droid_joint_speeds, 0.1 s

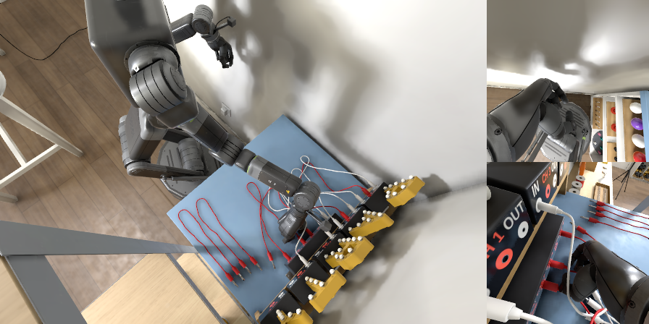R joints 22 8 50 77 -41 -88 118, 312 -616 10, 34 -28 -90, -91 -33 -24, 8, tips 18 30 106, 18 63 108, 7 43 74, -10 40 65, -22 39 59. L joints -16 12 -18 141 5 -100 89, 261 114 110, 3 -64 -77, -54 -66 53, 8, tips 18 -31 106, 18 -63 108, 7 -44 74, -10 -41 66, -21 -39 60. Torso joints 362. Base. Camera 77 -608 940, 13 33 -94, 96 -29 3

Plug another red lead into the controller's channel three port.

[0.01, 0.01, 0.00, 0.17, 0.00, -0.13, -0.12, 0.91, 0.000, 0.000, 0.000, 0.000, 0.000, 0.000, 0.000, 0.000, 0.000, 0.000, 0.000, 0.000, 0.000, 0.000, 0.000, 0.00, 0.00, 0.00, 0.00, 0.00, 0.00, 0.00, 0.92, 0.000, 0.000, 0.000, 0.000, 0.000, 0.000, 0.000, 0.000, 0.000, 0.000, 0.000, 0.000, 0.000, 0.000, 0.000, 0.000, 0.000, 0.000, 0.00]
